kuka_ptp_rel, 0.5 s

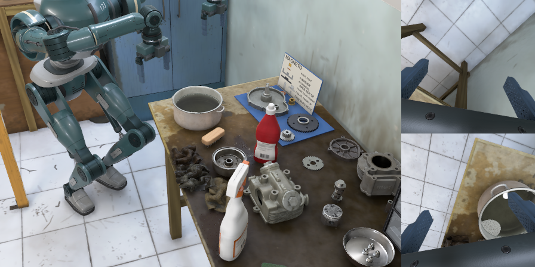R joints 106 14 -89 82 -75 97 -111, 467 -11 192, 0 0 -100, 0 100 0, 110. L joints 6 103 3 108 105 -94 18, 352 457 165, 0 0 -100, 0 100 0, 110. Torso joints 252. Base. Camera 1504 -960 1001, -52 60 -61, 76 66 0

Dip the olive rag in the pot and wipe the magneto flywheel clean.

R: PTP_REL {A1 0.05, A2 -0.01, A3 0.02, A4 0.10, A5 0.01, A6 0.01, A7 0.11}
L: PTP_REL {A1 0.47, A2 -0.17, A3 -0.31, A4 0.07, A5 -0.10, A6 -0.16, A7 0.00}
SET_base({forward 54.8, left -83.7, turn_left 8.47})
